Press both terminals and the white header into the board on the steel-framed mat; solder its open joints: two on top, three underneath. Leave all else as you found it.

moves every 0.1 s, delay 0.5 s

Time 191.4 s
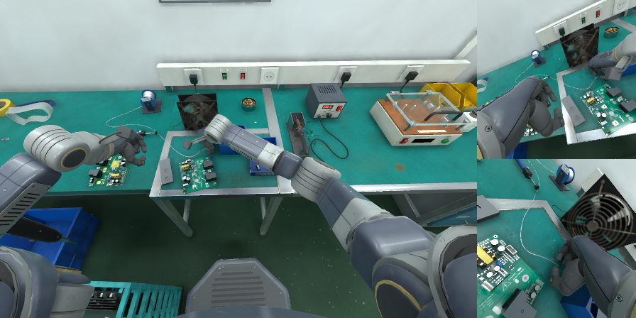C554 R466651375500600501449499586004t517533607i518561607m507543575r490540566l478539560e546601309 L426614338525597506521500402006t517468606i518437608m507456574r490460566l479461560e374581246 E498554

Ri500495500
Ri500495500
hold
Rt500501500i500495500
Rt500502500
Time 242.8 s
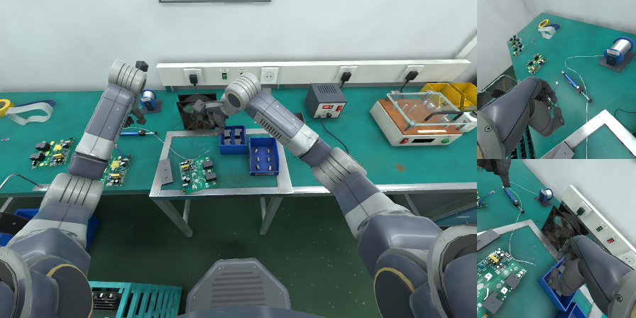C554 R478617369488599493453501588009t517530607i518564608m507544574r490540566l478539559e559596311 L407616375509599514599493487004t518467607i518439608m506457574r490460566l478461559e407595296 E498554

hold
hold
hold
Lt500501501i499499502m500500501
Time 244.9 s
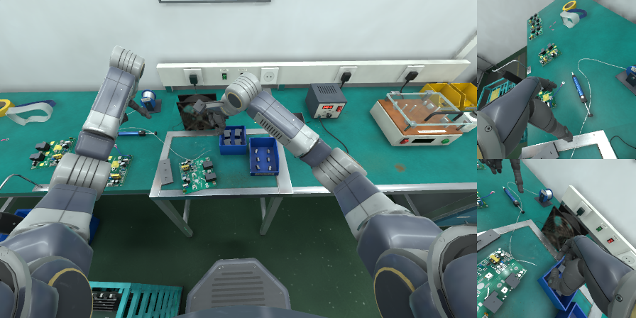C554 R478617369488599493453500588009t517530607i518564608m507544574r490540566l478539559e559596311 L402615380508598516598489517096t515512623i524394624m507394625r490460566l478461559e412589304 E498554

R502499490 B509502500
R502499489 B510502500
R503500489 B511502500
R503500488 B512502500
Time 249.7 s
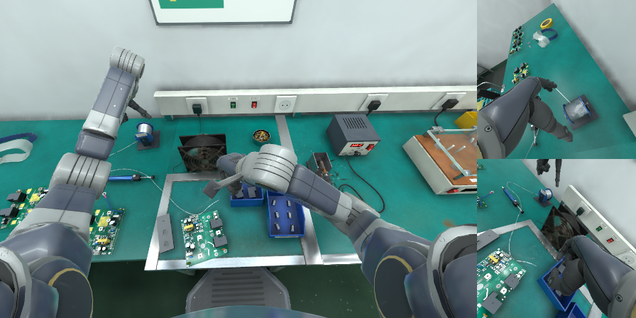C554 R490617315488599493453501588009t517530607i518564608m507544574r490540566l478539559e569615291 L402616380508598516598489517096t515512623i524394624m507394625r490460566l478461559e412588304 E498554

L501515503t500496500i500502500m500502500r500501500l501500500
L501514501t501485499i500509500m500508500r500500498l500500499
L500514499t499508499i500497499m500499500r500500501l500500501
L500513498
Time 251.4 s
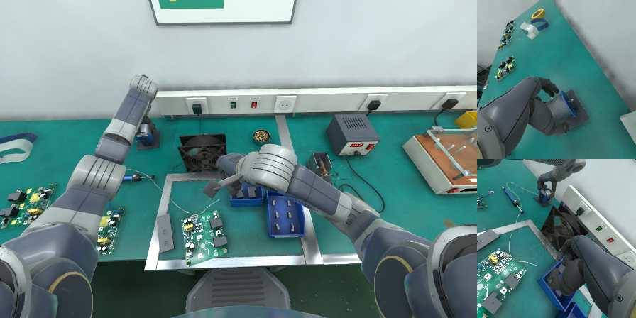C554 R490617315488599493453501588009t517530607i518564608m507544574r490540566l478539559e569615291 L402637386508598515598490517069t515495624i523411626m507411625r490460565l479461559e418592305 E498554

Lt500496500i500505500m500505500
Lt500496500i500505500m500505500
Lt500502500i500505500m500505500
Li500505500m500505500
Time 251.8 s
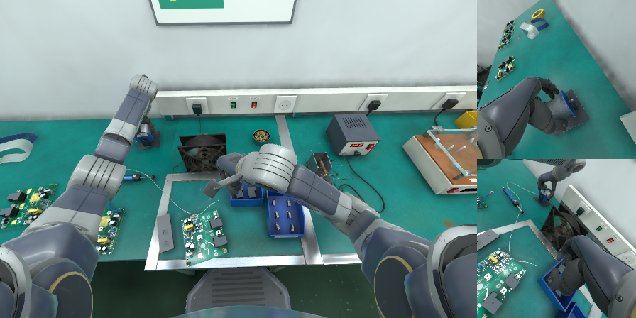C554 R490617315488599493453501588009t517530607i518564608m507544574r490540566l478539559e569615291 L402637386508599515598490517055t515487624i523416626m507418625r490460565l479461559e418592305 E498554

Li500505500m500499500
Lt500500501i500501500m500501500
Lt501483498i499507498m500508497r500499500l500500499
Lt503467493i499515497m499516495r500499498l500500497
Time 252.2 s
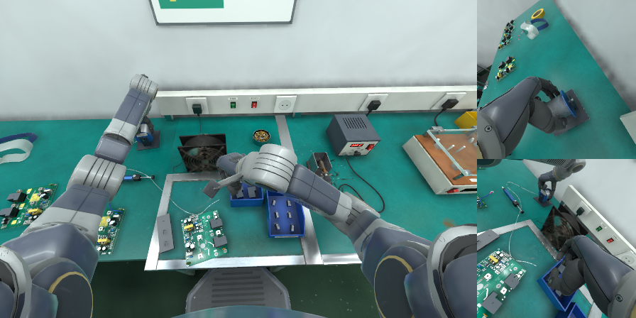C554 R490617315488599493453501588009t517530607i518564608m507544574r490540566l478539559e569615291 L402637386508599515598490517046t515484624i523422626m506424625r490460565l479461559e418592305 E498554

Lt504458485i498521494m499521492r500500497l501500497
L501501499t504459486r500500497
Lt504458485i498522494m499522492r500500497l501499498
Lr500500497l501499498
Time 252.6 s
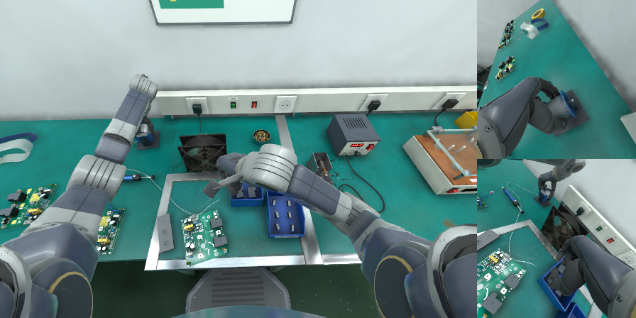C554 R490617315488599493453501588009t517530607i518564608m507544574r490540566l478539559e569615291 L401637386508599515598490517047t515487624i524425626m507424626r490460565l479461559e418592305 E498554

L501501499500499500500l500500498
Lr500499497l500500498
hold
Li498522494r500499497l500499498
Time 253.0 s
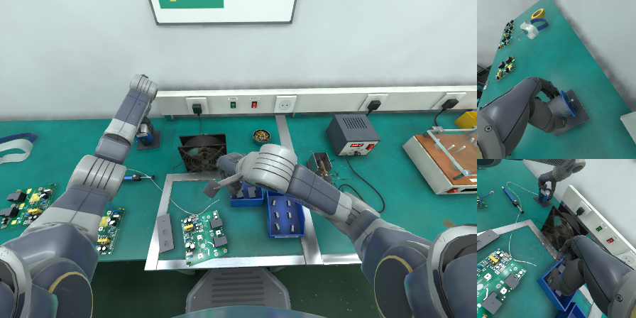C554 R490617315488599493453501588009t517530607i518564608m507544574r490540566l478539559e569615291 L401637386508598515598490517041t515483624i523426625m506426625r490459562l479461556e418592305 E498554

hold
hold
Lr499499499l500499499
hold
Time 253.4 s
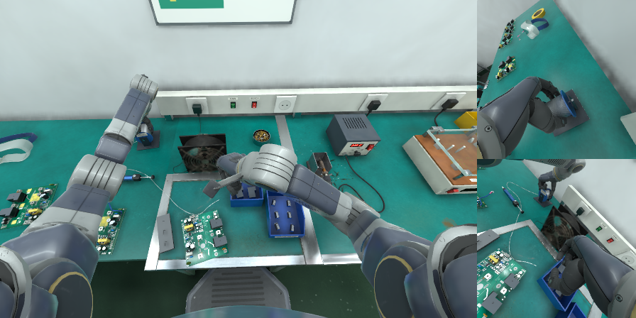C554 R490617315488599493453501588009t517530607i518564608m507544574r490540566l478539559e569615291 L401637386508599515598490518041t514483624i524426625m506427625r490459559l479460554e418592305 E498554

hold
L504497499
L507494499
L513493499
L519493499
L522494499501499500500
L521494499
L520494499
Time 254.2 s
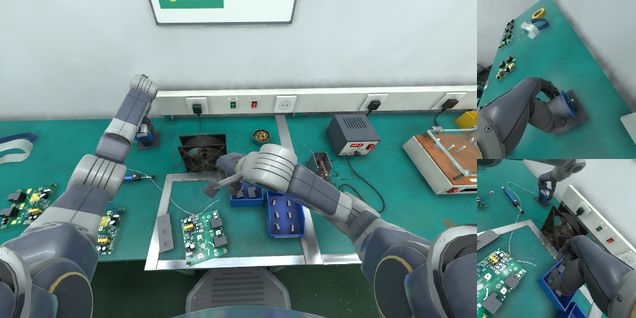C554 R490617315488599493453501588009t517530607i518564608m507544574r490540566l478539559e569615290 L402637386508599515598490518041t515482624i524426625m506426625r490457556l478458551e418592305 E498554

L519494499500499500500
L519494499e508494506
L518491499501499500500
L516492499
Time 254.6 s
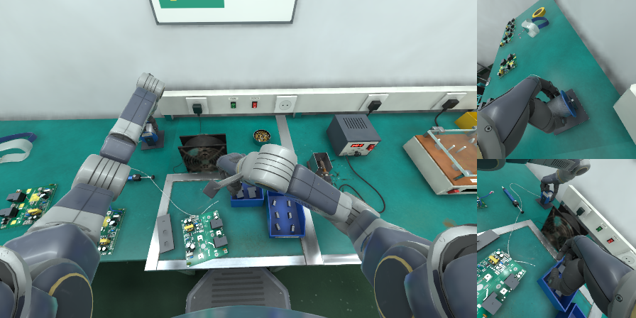C554 R490617314488599493453501588009t517530607i518564608m507544574r490540566l478539559e569615290 L409636386508599515598490519041t514482624i524426625m506426625r490457556l478458551e422593305 E498554

L514495499500499500500
L508496498
hold
L500496498
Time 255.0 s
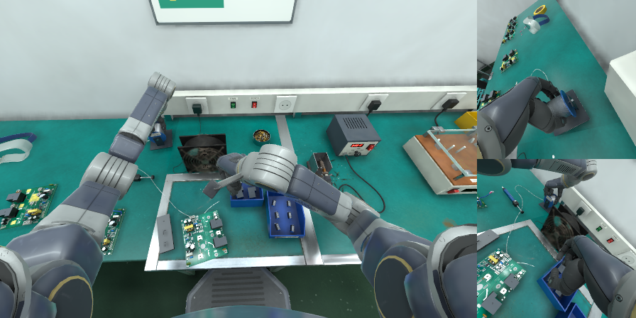C554 R490617314488599493453501588009t517530607i518564608m507544574r490540566l478539559e569615290 L417636386507599515597490520041t514483624i524426625m506426625r490457556l478458551e425592307 E498554

hold
hold
hold
L497489498500501500500
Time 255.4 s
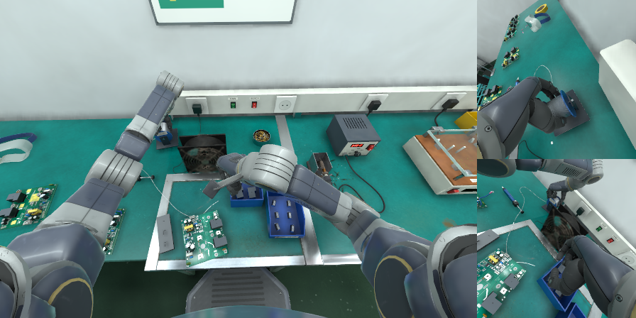C554 R490617314488599493453501588009t517530607i518564608m507544574r490540566l478539559e569615290 L422635386507598516597490521041t514483624i524426625m506426625r490457556l478458551e427592307 E498554

L492482497500502500500
L490477497500502500500
L490477497500502501500
L491475497501502501500
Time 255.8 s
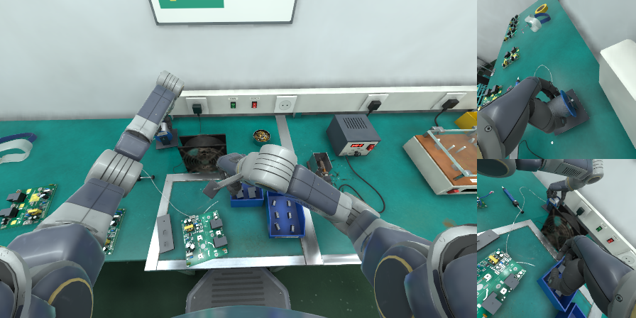C554 R490617314488599493453501588009t517530607i518564608m507544574r490540566l478539559e569615290 L422635386507598516597490521041t514483624i524426625m506426625r490457556l478458551e427592307 E498554

L493475496501502501500
L494474495501502501500
L496474495502502501500
L498474495502502502500
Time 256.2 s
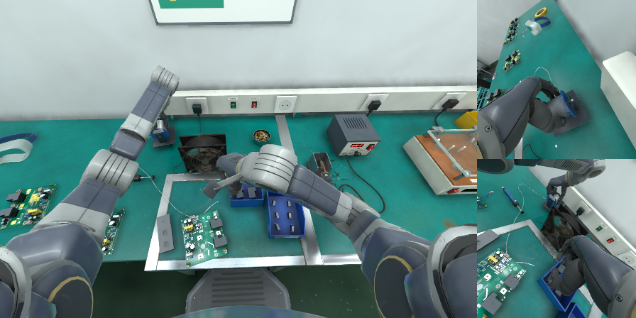C554 R490617314488599493453501588009t517530607i518564608m507544574r490540566l478539559e569615290 L419629386508599515598490519041t514483624i524426625m506426625r490457556l478458551e423590307 E498554

L500474495502502502500e493492501
L501474495503501502500e493492501
L501474494503501503500
L501474494502502503500
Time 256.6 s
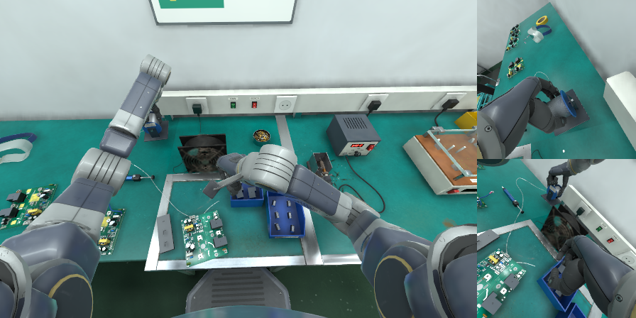C554 R490617314488599493453501588009t517530607i518564608m507544574r490540566l478539559e569615290 L415620384506598517598491515041t514483624i524426625m506426625r490457556l478458551e420589307 E498554

L501474494502502502500
L501477495502501502500
L501482496502501501500
L501489497
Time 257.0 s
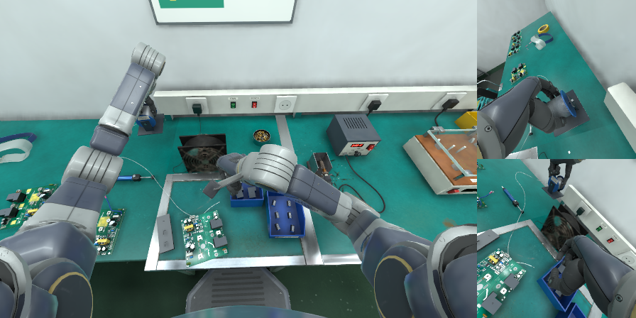C554 R490617314488599493453501588009t517530607i518564608m507544574r490540566l478539559e569615290 L414611383504598520599493513041t514483624i524426625m506426625r490457556l478458551e417587307 E498554

hold
Lt506458485
hold
hold
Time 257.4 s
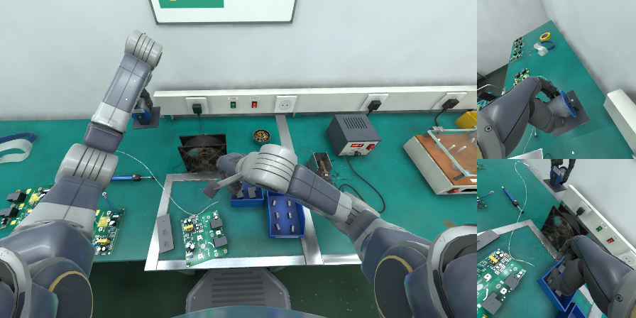C554 R490617314488599493453501588009t517530607i518564608m507544574r490540566l478539559e569615290 L415601382501597523599496510041t514483624i524426625m506426625r490457556l478458551e416585307 E498554

hold
hold
L502495498
hold
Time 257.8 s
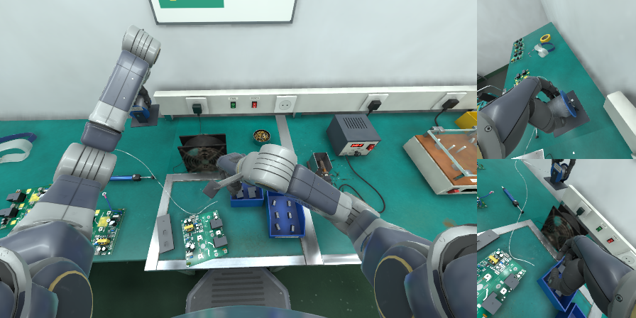C554 R490617314488599493453501588009t517530607i518564608m507544574r490540566l478539559e569615290 L414600381501597524599496510041t514483624i524426625m506426625r490457556l478458551e415585307 E498554

hold
hold
hold
L501495498
Re502499496 L501493498e499495501
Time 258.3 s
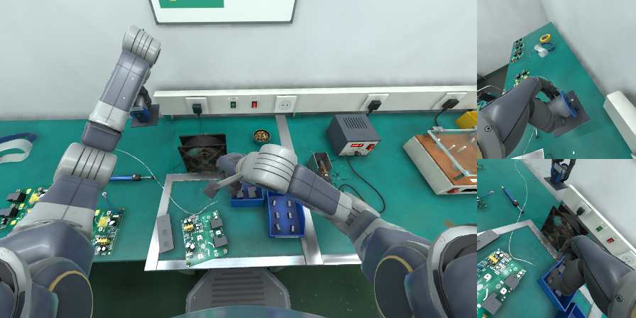C554 R490617314488599493453501588009t517530607i518564608m507544574r490540566l478539559e569615290 L415600381502597524599496510041t515483624i524426625m506426625r490457556l478458551e416585307 E498554

R501500498 L501491498e500493500
Re503497492 L501489498e500490501
Re503496491 L501487498e500489501
Re504495489 L500484498e501487501
R501500499e504494487 L501483498e501485501
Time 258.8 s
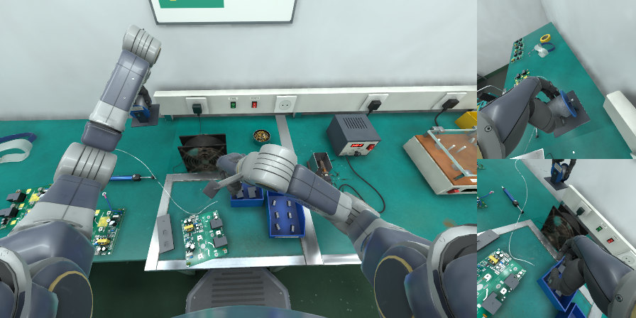C554 R490617314488599493453501588009t517530607i518564608m507544574r490540566l478539559e570615290 L415600381502597524599496510041t515483624i524426625m506426625r490457556l478458551e415584307 E498554

Re504492485 L502482498e501483501
Re504491483 L501480498e501482501
Re504490482 L501478498e501481501
Re504489482 L501477498e501479501
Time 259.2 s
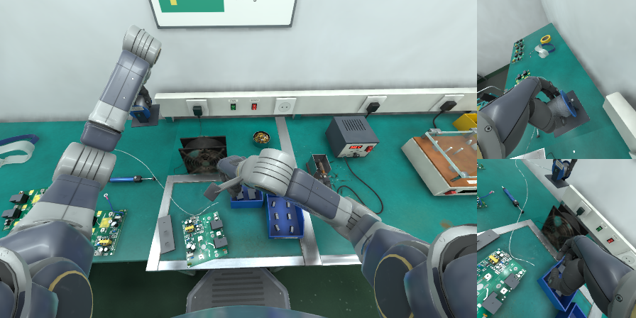C554 R490621314488599493453501588009t517530607i518564608m507544574r490540566l478539559e571617286 L415600381502597524599496510041t515483624i524426625m506426625r490457556l478458551e415584307 E498554

Re504487481 L501476498e500478501
Re504486481 L501475498e500477501
Re503485482 L501475498e501477501
Re504484484 L501474498e501477502
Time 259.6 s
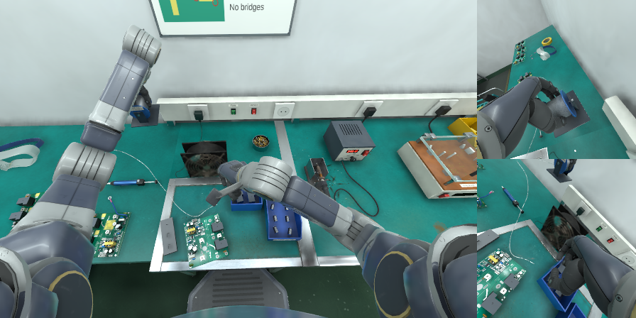C554 R490628314488599493453501588009t517530607i518564608m507544574r490540566l478539559e572620279 L415600381502597524599496510041t515483624i524426625m506426625r490457556l478458551e415584307 E498554

Re504483486 L501474498e501477502
Re504482487 L501474498e501477502
Re505480490 L501474498e501477502
Re506479492 L501474498e501477502
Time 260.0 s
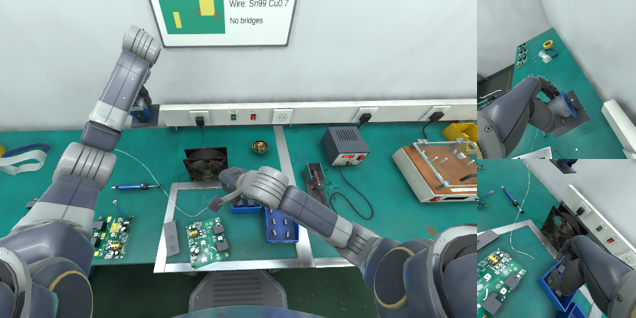C554 R490636314488599493453501588009t517530607i518564608m507544574r490540566l478539559e574623270 L415600381502597524599496510041t515483624i524426625m506426625r490457556l478458551e415583307 E498554

Re506479494 L501475498e501477501
Re506478496 L501476498e501478501
Re506478497 L501477498e501478501
Re505478498 L501478498e500479501
